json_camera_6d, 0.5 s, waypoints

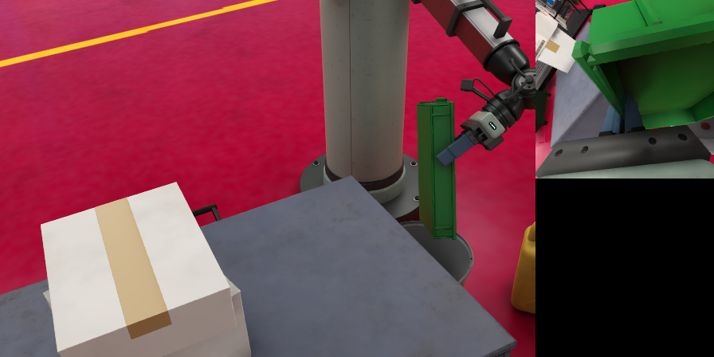R 367 -43 1173, -75 63 18, 11 -14 98, 9. Camera 1307, -10 -81 -58
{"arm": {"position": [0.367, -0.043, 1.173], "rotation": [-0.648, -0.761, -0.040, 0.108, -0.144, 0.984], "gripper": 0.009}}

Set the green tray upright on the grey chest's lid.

{"arm": {"position": [0.254, -0.078, 1.082], "rotation": [-0.849, -0.427, 0.310, 0.425, -0.206, 0.881], "gripper": 0.000}}
